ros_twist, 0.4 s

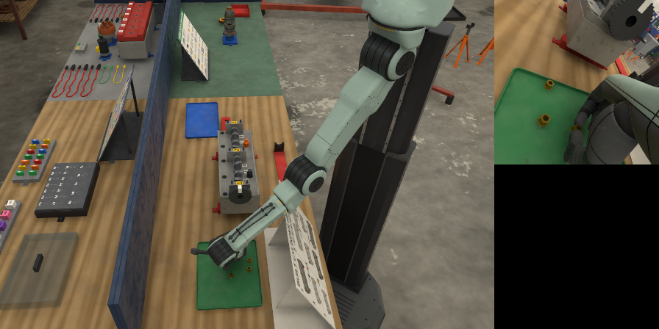R 467 -256 10, 0 0 -100, -96 -26 0, 0, tips 23 41 127, 24 69 130, 8 52 86, -14 48 76. Base. Camera 1145 248 1247, -62 -41 -67, -56 83 2

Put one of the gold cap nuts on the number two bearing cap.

twist: {linear: {x: -0.009, y: -0.031, z: 0.134}, angular: {x: 0.00, y: 0.00, z: 0.21}}
gripper: {position: 0.000}
thumb: {thumb_x: -0.001, thumb_y: 0.006, thumb_z: 0.000}
index: {index_x: 0.000, index_y: -0.004, index_z: 0.000}
middle: {middle_x: 0.000, middle_y: 0.002, middle_z: -0.015}
ring: {ring_x: 0.000, ring_y: 0.003, ring_z: -0.012}
cmd_vel: {linear: {x: 0.000, y: 0.000}, angular: {z: 0.000}}
